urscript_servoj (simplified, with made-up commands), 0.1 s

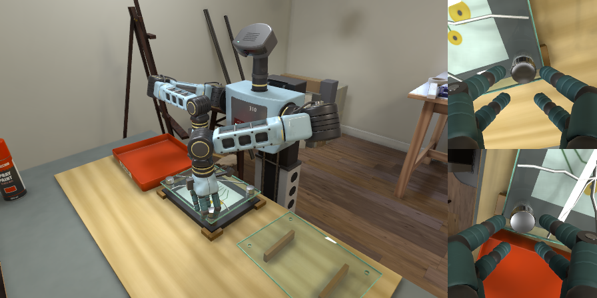R joints 107 29 -92 122 -75 87 -106, 331 -40 85, 0 0 -100, 95 32 0, 37, tips 19 -26 131, 19 27 131, -19 23 130, -19 -23 130. L joints 122 40 -122 93 -67 80 116, 509 207 85, 1 0 -100, 30 95 0, 37, tips 18 27 131, 19 -26 131, -19 -23 130, -19 23 130. Torso joints 724. Base. Camera 871 707 613, -58 -67 -47, -74 67 -2
right: servoj([1.8592, 0.5072, -1.6111, 2.1361, -1.3116, 1.5254, -1.8536])
right: rq_move(172)
right: set_thumb([0.019, -0.026, 0.131])
right: set_index([0.019, 0.027, 0.131])
right: set_middle([-0.019, 0.023, 0.130])
right: set_ring([-0.019, -0.023, 0.130])
left: servoj([2.1345, 0.7035, -2.1306, 1.6231, -1.1621, 1.3884, 2.0316])
left: rq_move(171)
left: set_thumb([0.018, 0.027, 0.131])
left: set_index([0.019, -0.026, 0.131])
left: set_middle([-0.019, -0.023, 0.130])
left: set_ring([-0.019, 0.023, 0.130])
set_torso([0.724])
set_base([0.000, 0.000, 0.0000])

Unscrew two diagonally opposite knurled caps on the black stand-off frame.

right: servoj([1.9181, 0.5056, -1.6531, 2.1713, -1.2725, 1.4756, -1.1516])
right: rq_move(175)
right: set_thumb([0.019, -0.025, 0.131])
right: set_index([0.019, 0.026, 0.131])
right: set_middle([-0.019, 0.026, 0.131])
right: set_ring([-0.019, -0.025, 0.131])
left: servoj([2.0945, 0.7121, -2.0630, 1.6527, -1.2011, 1.4181, 1.4122])
left: rq_move(174)
left: set_thumb([0.018, 0.026, 0.131])
left: set_middle([-0.019, -0.025, 0.131])
left: set_ring([-0.019, 0.025, 0.131])
